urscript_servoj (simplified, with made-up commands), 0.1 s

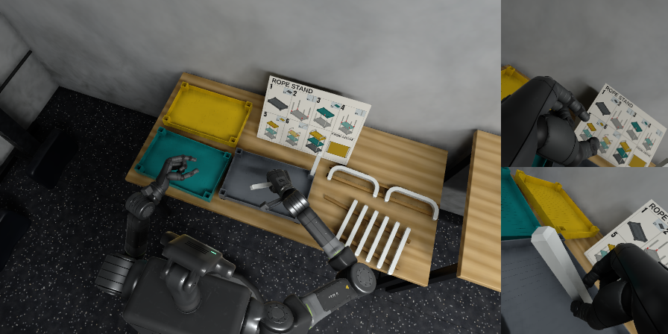R joints 64 44 -62 109 48 -49 30, 552 -87 148, 15 22 -96, 81 54 25, 4, tips 15 33 125, 16 59 126, 7 45 63, -10 43 56, -22 42 51. L joints 12 13 10 143 36 -61 68, 473 174 318, 53 -82 -22, -85 -51 -13, 13, tips 15 -27 124, 15 -66 126, 6 -44 75, -10 -40 66, -22 -39 60. Torso joints 167. Base. Camera 45 -167 1437, 39 12 -91, 30 -96 0
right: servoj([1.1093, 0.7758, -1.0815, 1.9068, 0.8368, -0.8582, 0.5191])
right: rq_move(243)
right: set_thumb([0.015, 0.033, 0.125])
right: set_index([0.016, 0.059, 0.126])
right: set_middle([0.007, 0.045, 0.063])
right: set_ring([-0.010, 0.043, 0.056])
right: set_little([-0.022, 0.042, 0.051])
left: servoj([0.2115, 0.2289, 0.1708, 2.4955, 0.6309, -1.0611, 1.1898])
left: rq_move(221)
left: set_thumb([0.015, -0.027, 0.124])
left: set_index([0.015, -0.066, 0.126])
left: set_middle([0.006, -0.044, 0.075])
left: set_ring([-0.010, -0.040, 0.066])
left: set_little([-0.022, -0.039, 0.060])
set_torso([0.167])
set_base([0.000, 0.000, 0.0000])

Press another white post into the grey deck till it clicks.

right: servoj([1.1087, 0.7783, -1.0809, 1.9067, 0.8398, -0.8556, 0.5172])
right: rq_move(255)
right: set_thumb([0.016, 0.044, 0.121])
right: set_index([0.018, 0.047, 0.122])
right: set_little([-0.021, 0.042, 0.051])
left: servoj([0.2130, 0.2270, 0.1673, 2.4968, 0.6258, -1.0632, 1.1907])
left: rq_move(220)
left: set_index([0.014, -0.066, 0.125])
left: set_ring([-0.009, -0.040, 0.066])
left: set_little([-0.021, -0.039, 0.060])
set_base([0.001, 0.038, -0.0242])
